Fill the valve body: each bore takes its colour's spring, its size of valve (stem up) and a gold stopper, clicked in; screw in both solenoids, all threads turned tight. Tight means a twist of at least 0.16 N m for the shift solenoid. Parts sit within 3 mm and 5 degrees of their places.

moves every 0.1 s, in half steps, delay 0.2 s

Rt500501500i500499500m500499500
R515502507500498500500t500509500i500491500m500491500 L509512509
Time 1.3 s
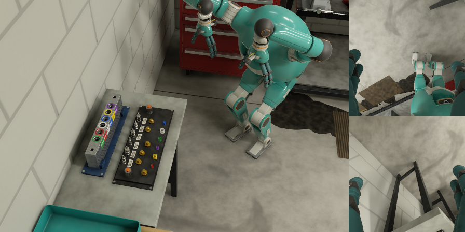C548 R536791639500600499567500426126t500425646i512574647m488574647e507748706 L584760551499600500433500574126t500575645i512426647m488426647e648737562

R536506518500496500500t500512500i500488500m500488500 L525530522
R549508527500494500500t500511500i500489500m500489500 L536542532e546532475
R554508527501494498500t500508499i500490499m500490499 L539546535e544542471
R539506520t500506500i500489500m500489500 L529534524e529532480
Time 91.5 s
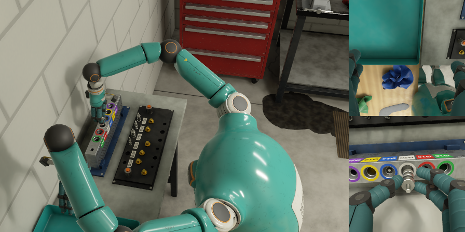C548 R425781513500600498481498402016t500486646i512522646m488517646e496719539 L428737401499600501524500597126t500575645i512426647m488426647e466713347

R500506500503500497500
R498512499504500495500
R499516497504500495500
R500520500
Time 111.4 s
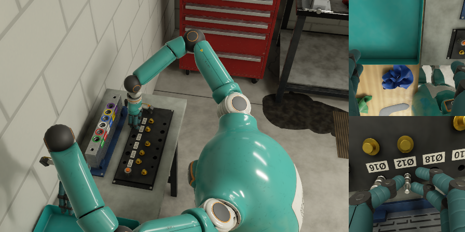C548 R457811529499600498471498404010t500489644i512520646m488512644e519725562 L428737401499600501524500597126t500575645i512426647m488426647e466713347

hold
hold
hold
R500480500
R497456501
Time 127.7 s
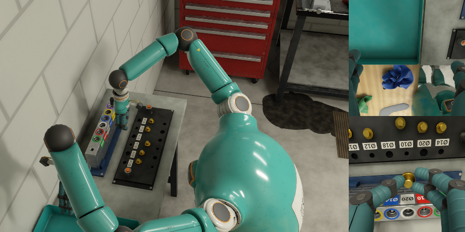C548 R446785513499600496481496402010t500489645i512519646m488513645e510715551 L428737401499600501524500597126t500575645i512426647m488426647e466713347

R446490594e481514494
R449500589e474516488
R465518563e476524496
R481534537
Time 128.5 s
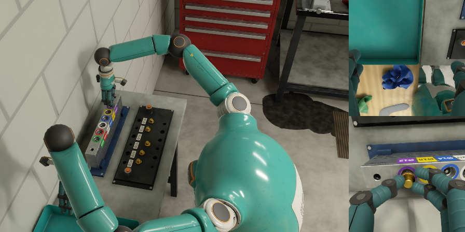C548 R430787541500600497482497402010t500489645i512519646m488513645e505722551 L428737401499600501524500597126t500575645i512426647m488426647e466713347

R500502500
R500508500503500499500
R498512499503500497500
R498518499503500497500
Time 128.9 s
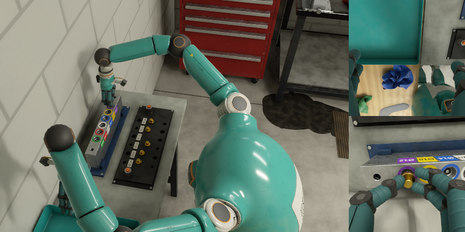C548 R430787541500600498481498402010t500489645i512519646m488513645e504722551 L428737401499600501524500597126t500575645i512426647m488426647e466713347

R500520500
hold
R500504500
hold
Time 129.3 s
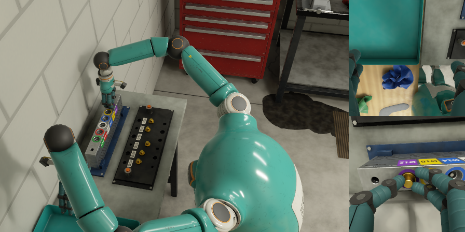C548 R430791541501600499481499402010t500489645i512519646m488513645e503724550 L428737401499600501524500597126t500575645i512426647m488426647e466713347

hold
Rt500497499m500503499
hold
Rt500497499
Rt500496500m500504500
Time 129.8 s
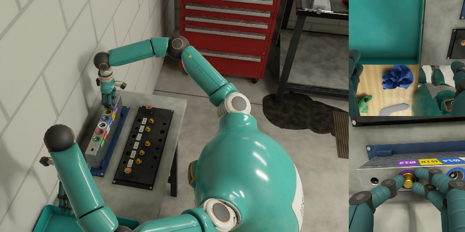C548 R430791541501600499481499402014t500487644i512519646m488515644e503724550 L428737401499600501524500597126t500575645i512426647m488426647e466713347

Rt500494501m500505502
Rt500494501m500503501
Rt500496501m500501501
Rm500500501
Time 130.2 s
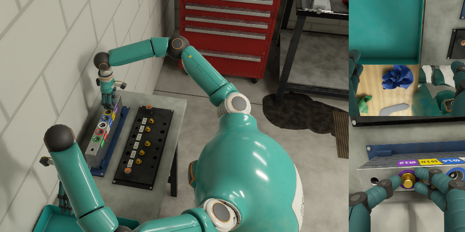C548 R430791541501600499481499402021t500481645i512519646m488519645e503724550 L428737401499600501524500597126t500575645i512426647m488426647e466713347

hold
Rm500500501
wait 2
R500480500495500502500
R499464497491500505500
R491472481
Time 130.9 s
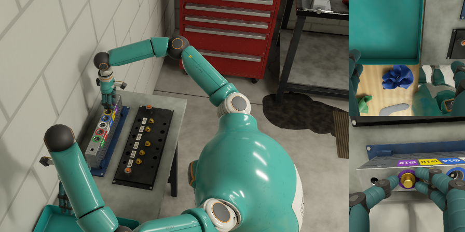C548 R430789541501600498481498402023t500480645i512519646m488519646e504724551 L428737401500600501524500597126t500575645i512426647m488426647e466713347

R485490465e484494482
R488504473e488494483
R495512491
R500518500
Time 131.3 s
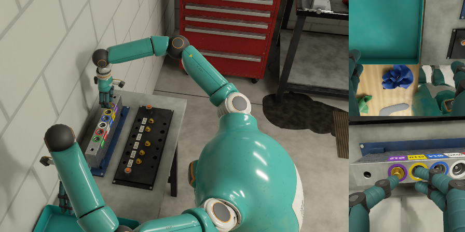C548 R428786536499600496482495402023t500480645i512519646m488519646e502722549 L428737401499600501524500597126t500575645i512426647m488426647e466713347

R502522501
R500528500
R500534500t500498501
R500534500t500499501
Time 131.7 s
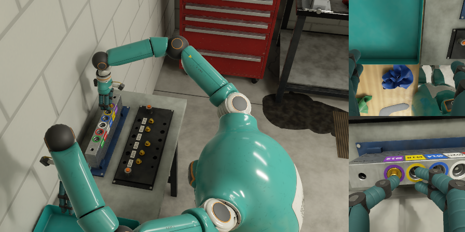C548 R428788536498600496481496402021t500481644i512519646m488519646e502723549 L429736401499600501524500597126t500575645i512426647m488426647e466713347

hold
Rt500498502
R500532496
R500528496t500498503i500499500m500499500
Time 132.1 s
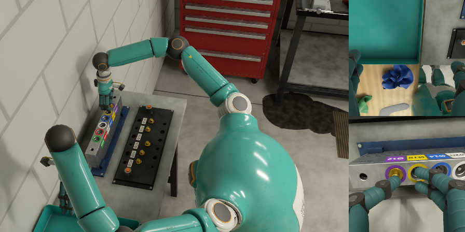C548 R428788536498600497481497402020t500482643i512519646m488519646e502723549 L429737401499600501524500597126t500575645i512426647m488426647e466713347

R500510496t500497502
R502486496t500501501i500496499m500496499
R519456493t500505499i500494498m500494498
R542434490i500494498e544460515
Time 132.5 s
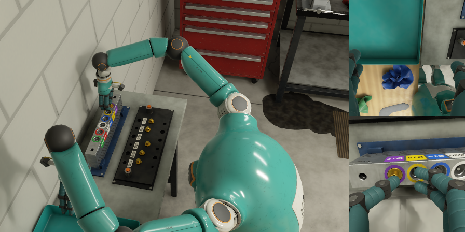C548 R428786535499600496482496402019t500481644i512517646m488517646e502723549 L428737401500600500524500597126t500575645i512426647m488426647e466713347

R573462485t500505499m500496499e561462530
R592506480t500496503i500504502m500504502e571480543
R595536479501500498500
R591550479t500495502i500505502
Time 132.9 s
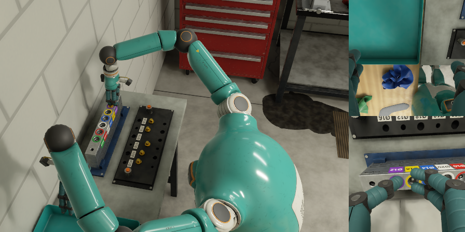C548 R445781532498600496481496402014t500484644i512515646m488515646e514716555 L428737401499600501524499597126t500575645i512426647m488426647e466713347

R587556478
R583564481
R575574484m500501500e536514523
R564578485
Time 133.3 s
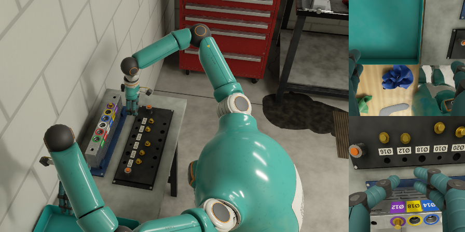C548 R461792528499600497481496402020t500481646i512518647m488518647e527719563 L428736401499600501524500597126t500575645i512426647m488426647e466713347

R540568490
R520556496501500498500
R507532499
hold
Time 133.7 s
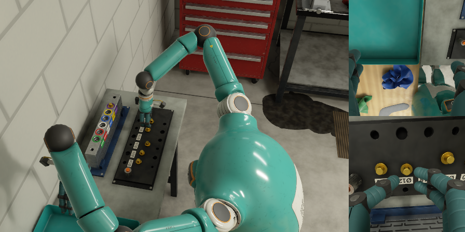C548 R471808526499600497481497402021t500481645i512518647m488518647e529722566 L428737401499600501524500597126t500575645i512426647m488426647e466713347

hold
hold
R500512500
R499522502
R499528502
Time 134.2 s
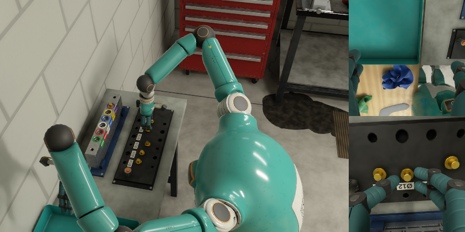C548 R471809526499600497481497402021t500481645i512518647m488518647e529723566 L428737401499600501524500597126t500575645i512426647m488426647e466713347

R499526502
R500516500
hold
hold
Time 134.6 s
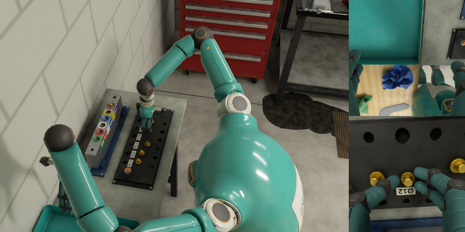C548 R470814526500600497481497402021t500481645i512518647m488518647e527725566 L428737401499600501524500597126t500575645i512426647m488426647e466713347

Rt500503501m500497501
Rt500507499m500493498
Rt500507498
Rt500508498m500493498
Rt500507498m500494498
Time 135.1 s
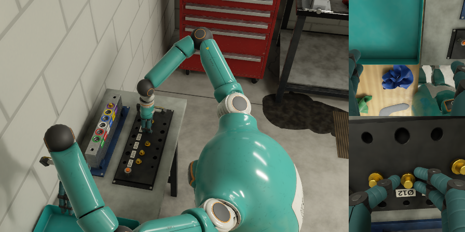C548 R470814526500600497481497402015t500485645i512518647m488514646e527725566 L428737401499600501524500597126t500575645i512426647m488426647e466713347

Rm500494498
Rt500507498
hold
Rm500493497
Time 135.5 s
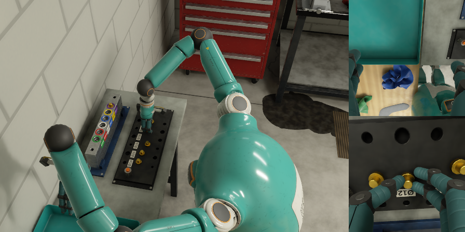C548 R470814526500600497481497402010t500489644i512518647m488513646e527725566 L428737401499600501524500597126t500575645i512426647m488426647e466713347

hold
hold
R500476500
R493452501
R468436503e495476487
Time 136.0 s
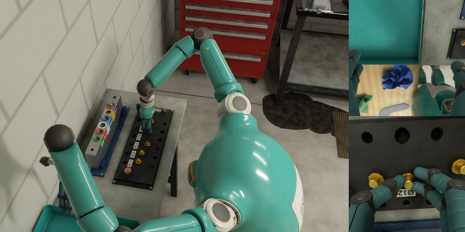C548 R471814526500600497481497402009t500490645i512518647m488513646e528724566 L428737401499600501524500597126t500575645i512426647m488426647e466713347

R439430508e475474478
R421430510e462476472
R412436511
R407444511
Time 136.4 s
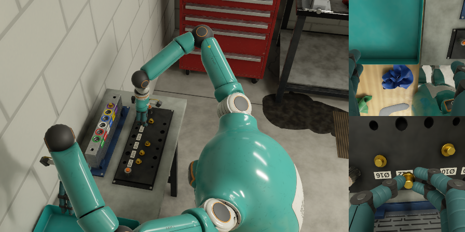C548 R462799527499600497481497402009t500490645i512518647m488513646e524720562 L428737401499600501524500597126t500575645i512426647m488426647e466713347

R405450512
R405456512e435496451
R407466513
R430490510
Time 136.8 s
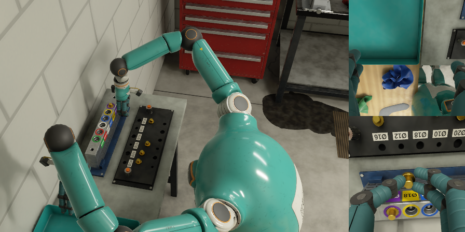C548 R442787529500600496482496402009t500490645i512518647m488513646e510718553 L428737401499600500524500597126t500575645i512426647m488426647e466713347

R460516506
R482518505
hold
hold
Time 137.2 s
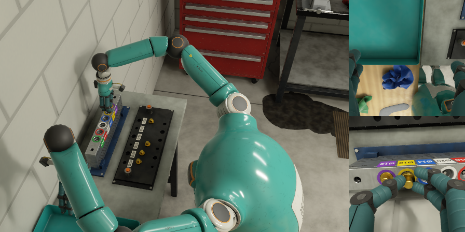C548 R429787531500600497482497402009t500490645i512518647m488513646e502722547 L428737401499600500524500597126t500575645i512426647m488426647e466713347

hold
R500506500498500504500
R500514500497500507500
R502520501
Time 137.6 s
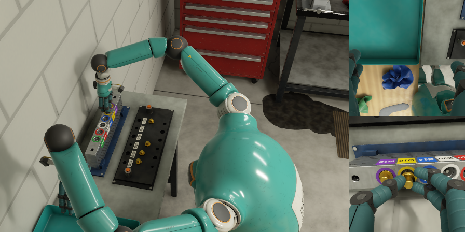C548 R428787531499600496482496402009t500490645i512518647m488513646e502722548 L428737401499600501524500597126t500575645i512426647m488426647e466713347

R502518501
R500512500
hold
hold
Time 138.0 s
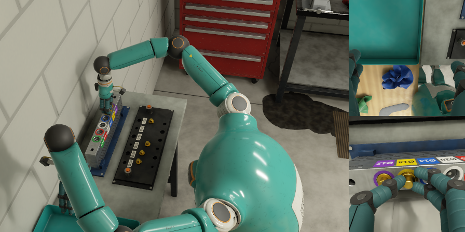C548 R429791531496600495482495402009t500490645i512518647m488513645e503723550 L428737401499600501524500597126t500575645i512426647m488426647e466713347

hold
Rt500497499m500503499
hold
Rt500497499
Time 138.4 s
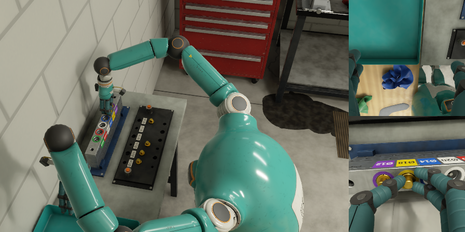C548 R429791531496600495482495402010t500489645i512518647m488514645e503723550 L428737401499600501524500597126t500575645i512426647m488426647e466713347

Rt500496499m500504500
Rt500494501m500505501
Rt500494501m500503501
Rt500496502m500501501
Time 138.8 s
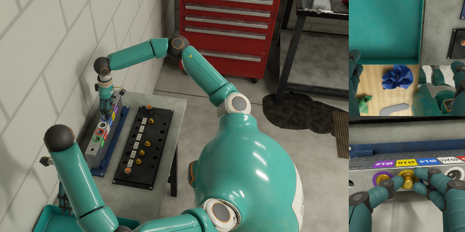C548 R429791531496600495482495402017t500484644i512518647m488518645e503723550 L428737401499600501524500597126t500575645i512426647m488426647e466713347

Rt500497501m500500501
Rm500500501
hold
Rt500499501
Rt500498501
R500498500
R500480500499500497500
R497464497500500496500
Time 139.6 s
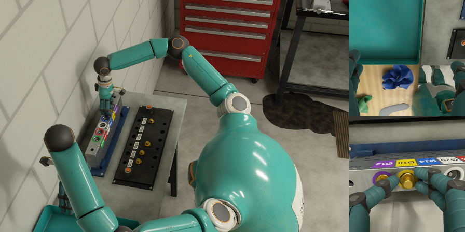C548 R429791531496600495482495402023t500479646i512518647m488520646e503723550 L428737401499600501524500597126t500575645i512426647m488426647e466713347

R488472477e483486475
R482490461501500498500t500501500
R487504470
R493510490
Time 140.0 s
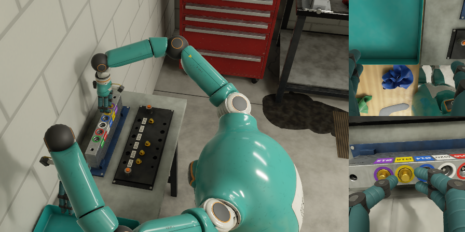C548 R427785527499600495482495402024t500478646i512518647m488520646e500721545 L428737401500600500524500597126t500575645i512426647m488426647e466713347

R499518502
R502524501
R503528499
R501536498t500499500
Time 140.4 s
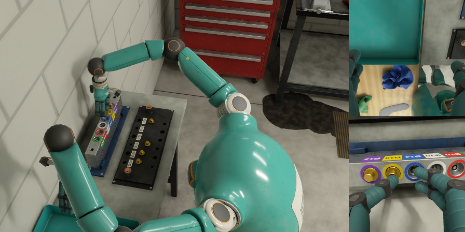C548 R426787526499600496482495402022t500480645i512518647m488520646e499722545 L428736401499600501524500597126t500575645i512426647m488426647e466713347

R501536498
Rt500499501
hold
hold
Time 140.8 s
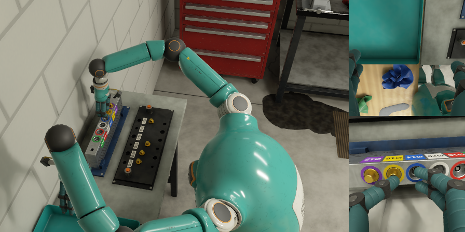C548 R426788526498600497481497402021t500481643i512518647m488520646e499722545 L429737401499600501524500597126t500575645i512426647m488426647e466713347

R500512496m500499500
R502488495t500497502i500498500m500498500
R515458491t500502501i500496499m500496499e518476504
R533432486t500507498i500494498m500493498e532456506
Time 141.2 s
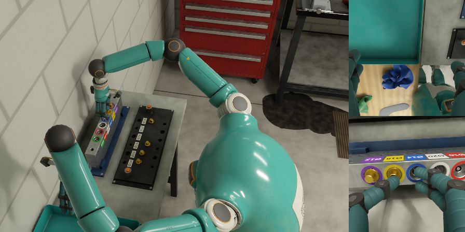C548 R426788525499600497482497402023t500479645i512518647m488519646e499722545 L428737401500600500524500597126t500575645i512426647m488426647e466714347

R561448473t500507498i500495498
R580482464t500499501i500504501m500502501
R588514461t500496502
R588526461e550488531
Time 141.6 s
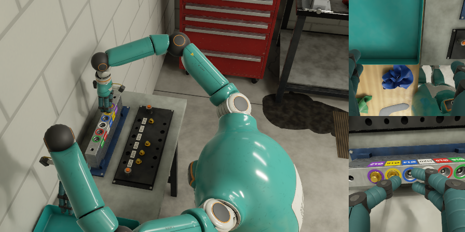C548 R435778521499600496482496402011t500485643i512513645m488513645e508715549 L428736401499600501524499597126t500575645i512426647m488426647e466713347

R585538462501500498500e541492525
R583548463e534498522
R577556465m500501500
R571564469
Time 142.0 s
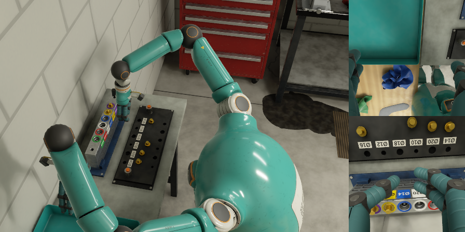C548 R454784513499600497481496402020t500481645i512518647m488518646e518713555 L428736401499600501524500597126t500575645i512426647m488426647e466713347

R561572473
R549576478e493516506
R530570487501500498500e485512500
R511552494
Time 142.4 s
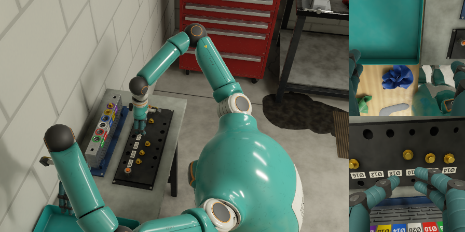C548 R469799506499600497481496402021t500481645i512519647m488518647e519716558 L428737401499600501524500597126t500575645i512426647m488426647e466713347

R503530497
hold
hold
hold
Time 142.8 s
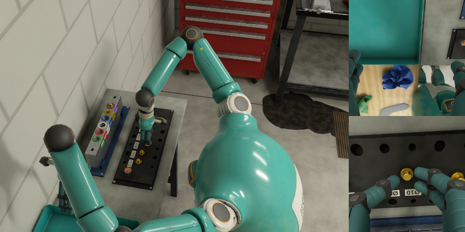C548 R471808505500600497481497402021t500481645i512519647m488518647e517718557 L428737401499600501524500597126t500575645i512426647m488426647e466713347

R499512502
R499524502
R501528503
R501524503
